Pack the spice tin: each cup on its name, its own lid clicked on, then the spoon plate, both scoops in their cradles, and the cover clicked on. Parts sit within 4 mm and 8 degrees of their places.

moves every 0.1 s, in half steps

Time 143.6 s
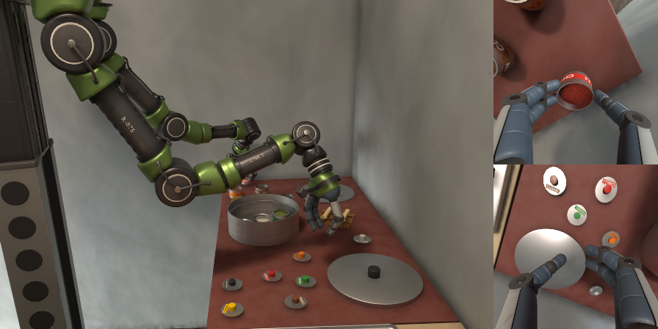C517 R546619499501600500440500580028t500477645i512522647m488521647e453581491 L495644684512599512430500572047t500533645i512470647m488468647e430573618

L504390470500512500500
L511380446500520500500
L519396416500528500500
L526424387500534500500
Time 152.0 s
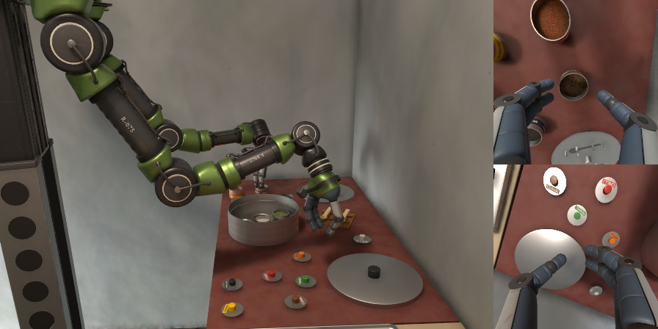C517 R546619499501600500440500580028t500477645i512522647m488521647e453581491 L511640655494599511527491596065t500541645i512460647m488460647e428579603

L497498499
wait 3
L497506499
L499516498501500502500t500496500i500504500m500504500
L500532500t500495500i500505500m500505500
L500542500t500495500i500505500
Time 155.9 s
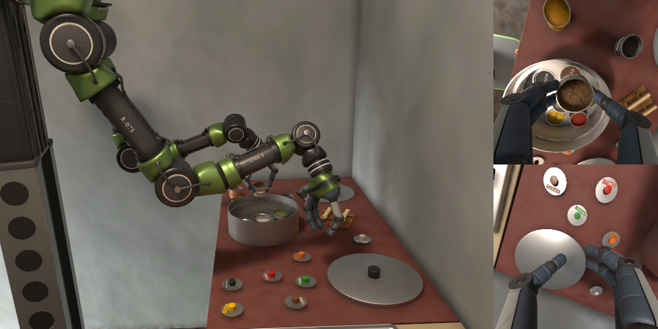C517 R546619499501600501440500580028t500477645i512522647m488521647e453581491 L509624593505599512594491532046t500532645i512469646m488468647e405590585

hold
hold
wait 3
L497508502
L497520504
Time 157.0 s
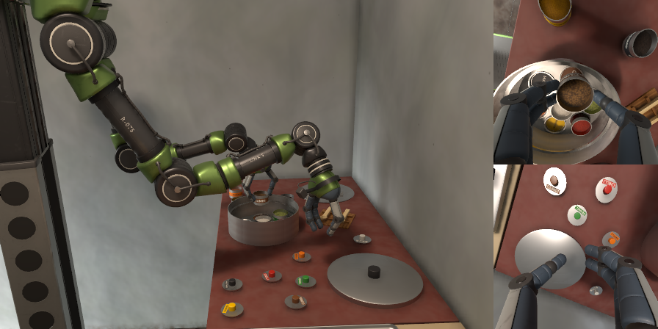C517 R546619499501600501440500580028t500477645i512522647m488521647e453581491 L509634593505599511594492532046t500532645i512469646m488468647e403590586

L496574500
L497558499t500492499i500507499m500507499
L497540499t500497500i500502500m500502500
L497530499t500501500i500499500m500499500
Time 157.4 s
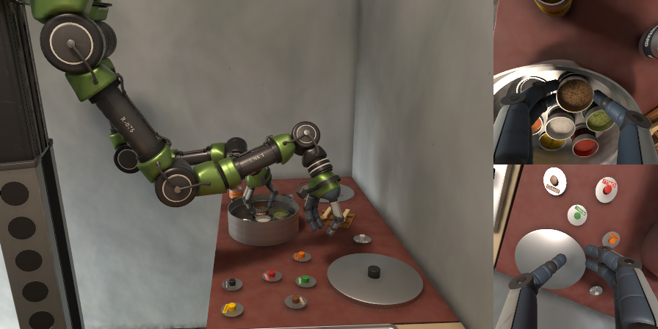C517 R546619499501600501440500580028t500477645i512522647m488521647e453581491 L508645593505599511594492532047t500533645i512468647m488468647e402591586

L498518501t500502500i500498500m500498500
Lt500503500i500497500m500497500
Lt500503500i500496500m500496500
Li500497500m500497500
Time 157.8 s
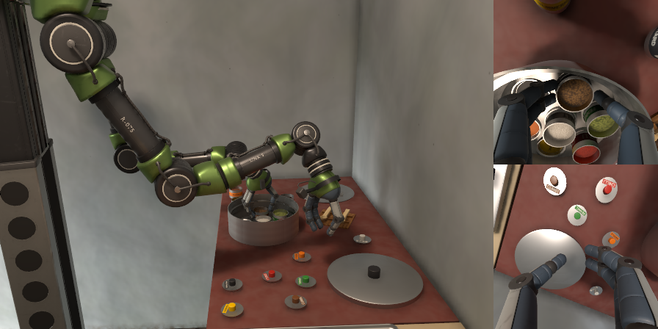C517 R546619499501600501440500580028t500477645i512522647m488521647e453581491 L508647593505599511594492532054t500536645i512465647m488464647e402591586

Lt500502500
Li500499500
L497492499
L497480499t500501500i500499500
L498456501t500504500i500496500m500496500
L497426502497498502500
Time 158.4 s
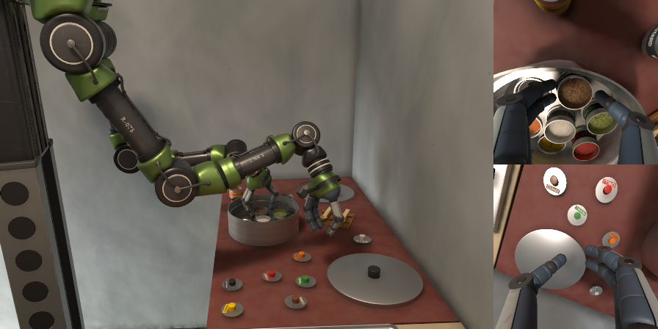C517 R546619499501600501440500580028t500477645i512522647m488521647e453581491 L508645593505599511594492532058t500538645i512463647m488463647e402591586

L486406517492494502500
L471398539487486505500t500502500
L453416568483478507500
L437444592482472508500
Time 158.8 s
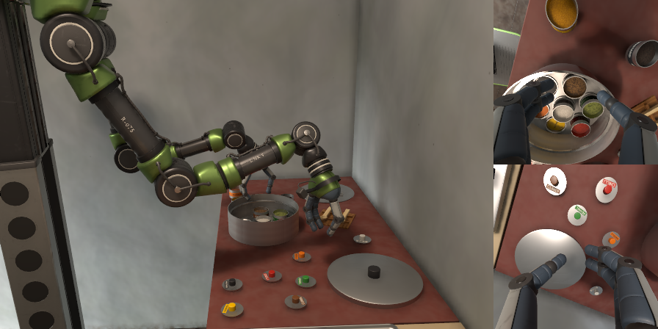C517 R546619499501600501440500580028t500477645i512522647m488521647e453581491 L505630598503600505592496538064t500541645i512460647m488460647e402591587

L424478606479466507500
L421504613481464506500
L427530603481466506500
L442556581484472504500
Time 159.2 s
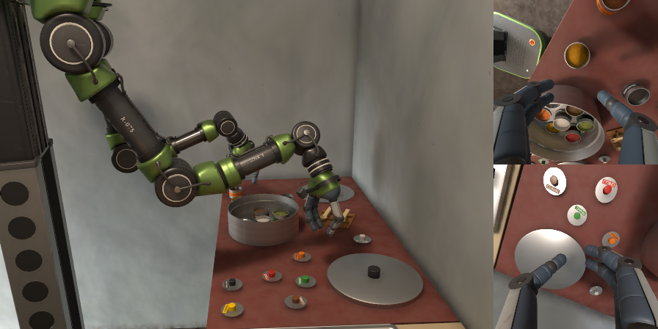C517 R546619499501600501440500580028t500477645i512522647m488521647e453581491 L493628615499600493583504555065t500542645i512460647m488460647e397592590

L460568555488480502500
L477564529
L489544513
hold
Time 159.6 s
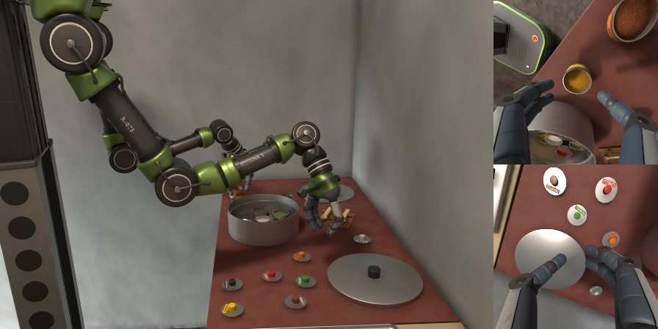C517 R546619499501600500440500580028t500477645i512522647m488521647e453581491 L488638622499599487578509562065t500542645i512460647m488460647e393592591

hold
hold
L499500498500500500500
hold
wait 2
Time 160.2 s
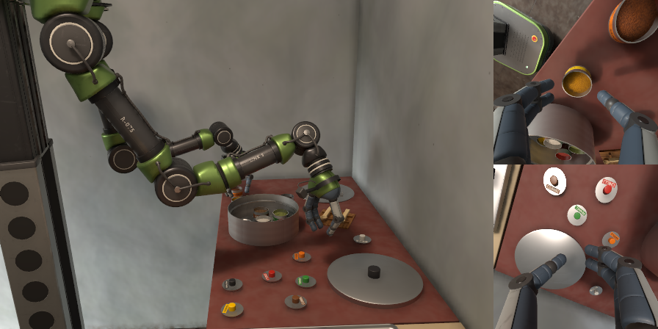C517 R546619499501600500440500580028t500477645i512522647m488521647e453581491 L488640622499599488578509562065t500542645i512460647m488460647e393592591

L498498501
hold
L498502501
L499510498
L499524498t500495500i500505500m500505500
L499538498
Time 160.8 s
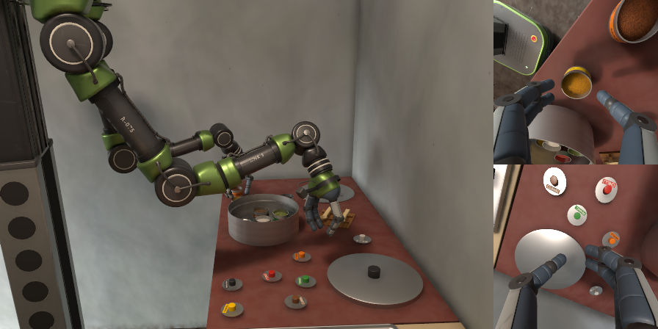C517 R546619499501600500440500580028t500477645i512522647m488521647e453581491 L488642622499599488578509562061t500539645i512462647m488462647e393592591

L497544499t500495500i500505500m500505500
L498540501t500495500i500505500m500505500
L498528501t500495500i500505500m500505500
Lt500495500i500505500m500505500
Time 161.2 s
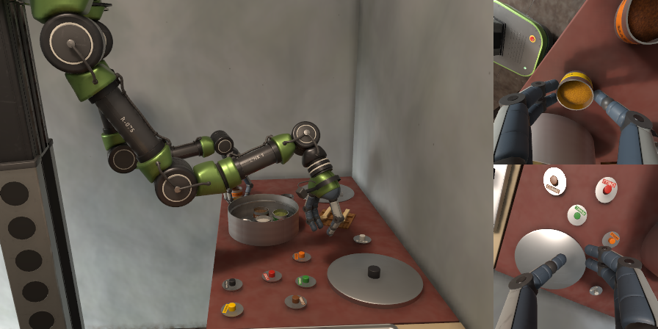C517 R546619499501600500440500580028t500477645i512522647m488521647e453581491 L488648623499599488578509562050t500534645i512467647m488467647e393592590

Lt500495500i500505500m500505500
Lt500498500i500502500m500502500
Lt500494499i500505499m500505499
Lt500490498i500508498m500508498
Lt500489497m500509498
Lt500489497i500509498m500510498
hold
Lt500489498
hold
hold
L499500498
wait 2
L499486498
L499468498
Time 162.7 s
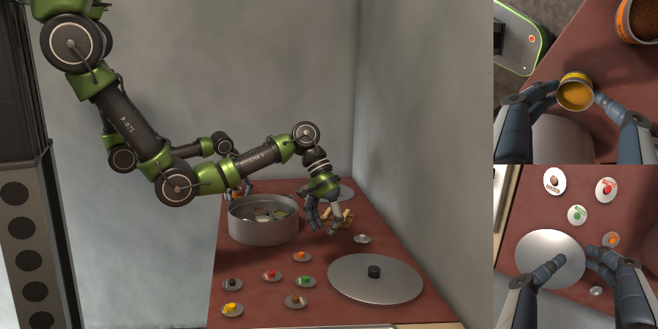C517 R546619499501600500440500580028t500477645i512522647m488521647e453581491 L488648622499599488578509562046t500532645i512469646m488469647e393592590

L502432495500502500500
L506402490500504500500
L517382470500510500500
L530384447501518502500
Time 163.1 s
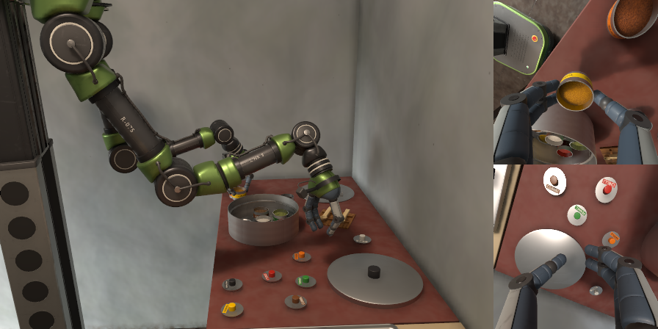C517 R546619499501600500440500580028t500477645i512522647m488521647e453581491 L489635621499599488579508560046t500532645i512469646m488469647e394592591

L547408416501526502500
L561438392501532502500
L566468376498536501500
L567486369498536501500
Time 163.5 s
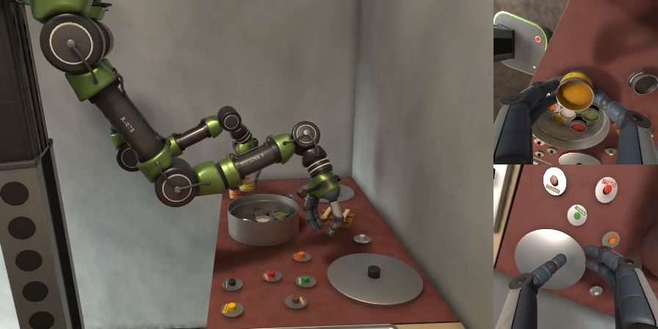C517 R546619499501600500440500580028t500477645i512522647m488521647e453581491 L498623606496599489588509547046t500532645i512469646m488469647e403590590

L559496364497536499500
L552498359499536498500
L540500354499536498500
L530500353499536498500
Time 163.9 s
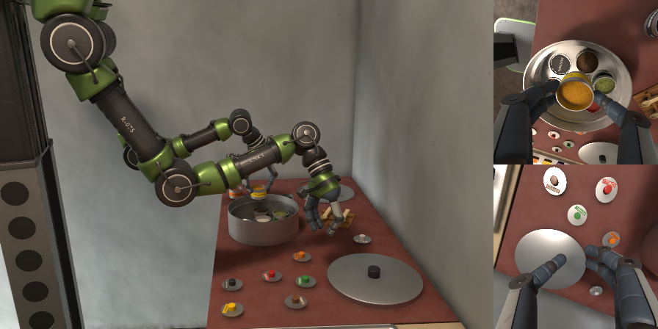C517 R546619499501600500440500580028t500477645i512522647m488521647e453581491 L508623583494599490596509528046t500532645i512469646m488469647e410588586

L521502358498534501500
L515502368498530501500
L510502396497524499500
L505500426499518498500
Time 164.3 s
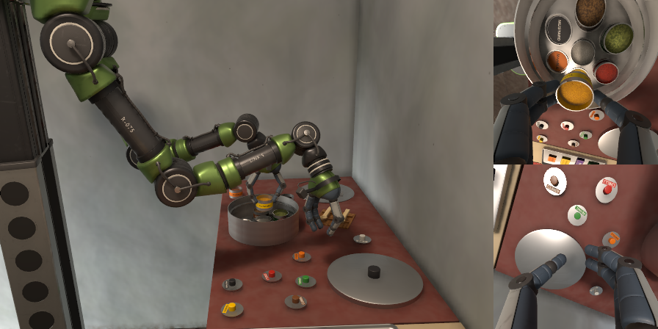C517 R546619499501600500440500580028t500477645i512522647m488521647e453581491 L511624561491599491599510511046t500532645i512469646m488469647e415586580

L503500460
L499498482
hold
hold
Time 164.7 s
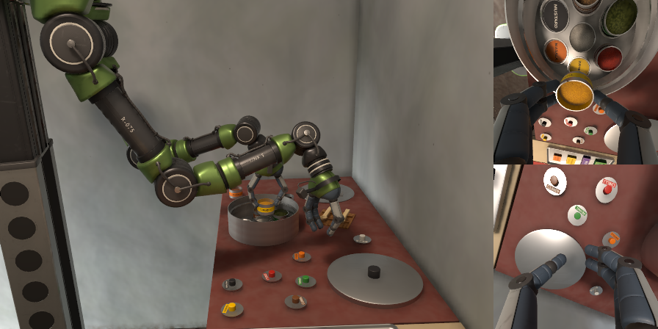C517 R546619499501600501440500580028t500477645i512522647m488521647e453581491 L511624556492599491599509506046t500532645i512469646m488469647e416586579

hold
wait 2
L497508502
L497522504
L496548505
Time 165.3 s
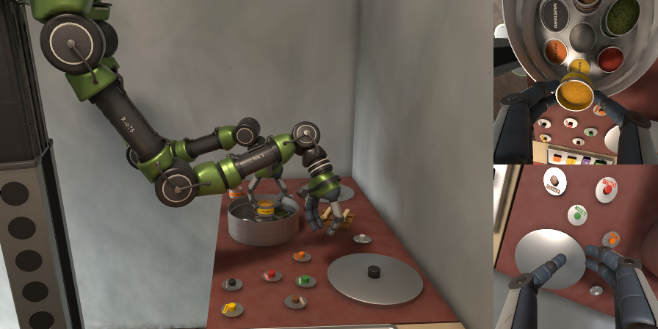C517 R546619499501600501440500580028t500477645i512522647m488521647e453581491 L511626556491599491599509506046t500532645i512469646m488469647e416586579

L496568505
L497584502
L497586502
L498574501499500498500
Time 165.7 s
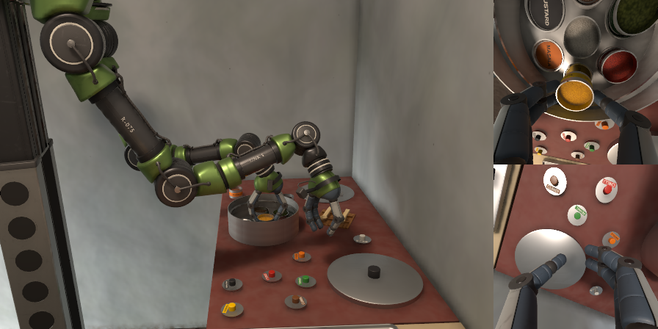C517 R546619499501600501440500580028t500477645i512522647m488521647e453581491 L511639557491599491599509506046t500532645i512469646m488469647e414587579

L498558501t500492499i500507499m500507499
L497542499t500497500i500502500m500502500
L497530499t500501500i500499500m500499500
L497518499t500502500i500498500m500498500
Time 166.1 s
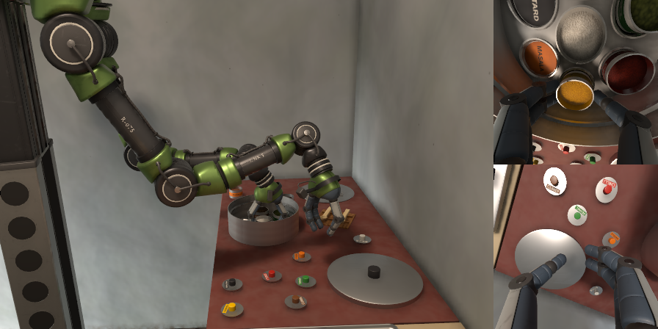C517 R546619499501600501440500580028t500477645i512522647m488521647e453581491 L511647557492599491599509506049t500534645i512468647m488467647e414587579

Lt500503500i500497500m500497500
Lt500503500i500496500m500496500
hold
Lt500502500
hold
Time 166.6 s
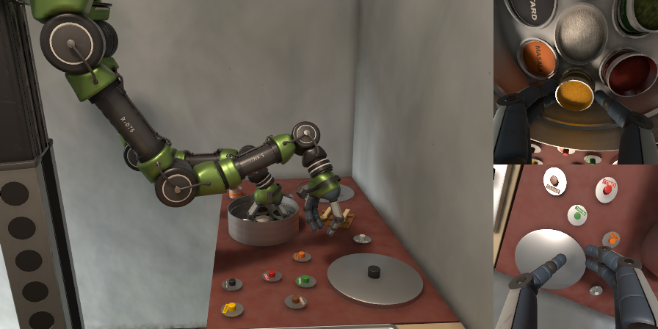C517 R546619499501600501440500580028t500477645i512522647m488521647e453581491 L511647556492599491599509506056t500537645i512464647m488464647e413587579

L498492501t500501500
L498478501t500501500
L497454504t500504500i500496500m500496500
L498422505
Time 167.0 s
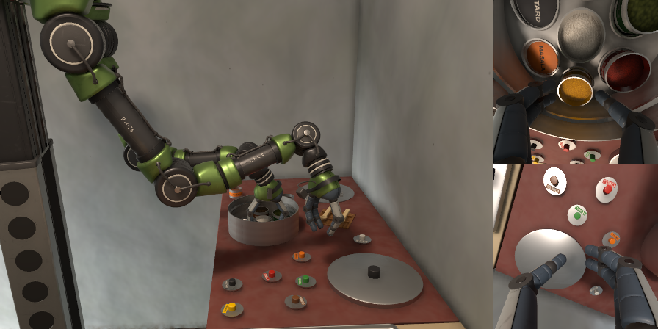C517 R546619499501600501440500580028t500477645i512522647m488521647e453581491 L511643557492599491599508506060t500539645i512462647m488462647e413587579

L505402522502494499500
L514398550503488498500
L525418582505480497500t500501500
L534448609505474497500
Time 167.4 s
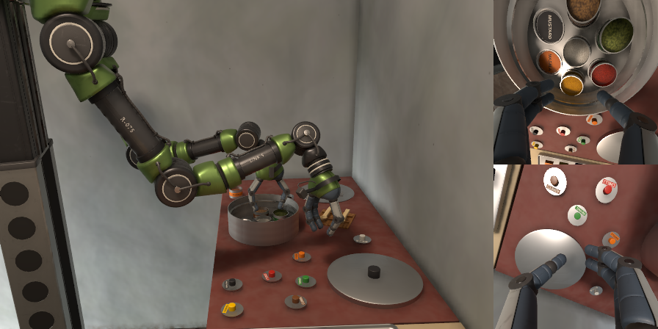C517 R546619499501600501440500580028t500477645i512522647m488521647e453581491 L514628565494600492599507513064t500541645i512460646m488460647e415587581

L541476626505472497500
L541492635505470497500
L542498637505470497500
L543498639505470497500
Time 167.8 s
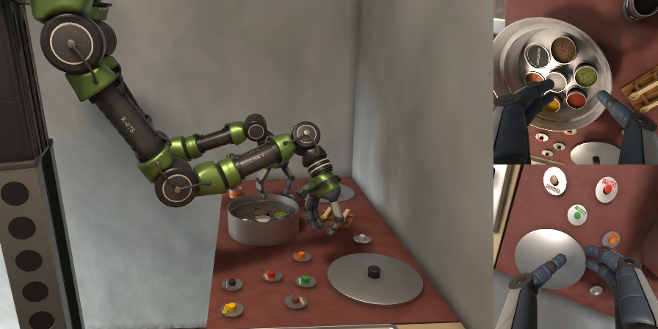C517 R546619499501600501440500580028t500477645i512522647m488521647e453581491 L521627587497600494595505530064t500541645i512460646m488460647e420585585

L543498639505472497500
L543498639507472496500
L542502637508474498500
L543506634508474498500
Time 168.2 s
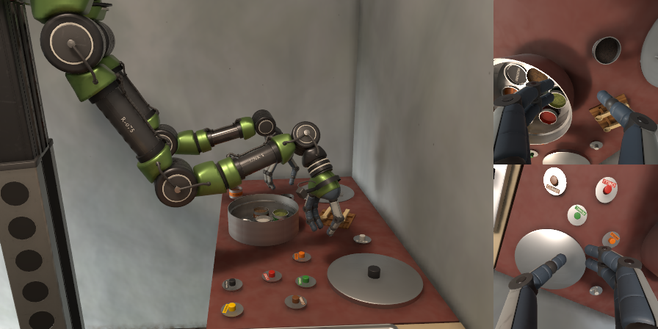C517 R546619499501600501440500580028t500477645i512522647m488521647e453581491 L529627609498600496590503544064t500541645i512460646m488460647e427581592

L539524623508478498500
L531550600505482497500
L520566569505488497500
L510562538
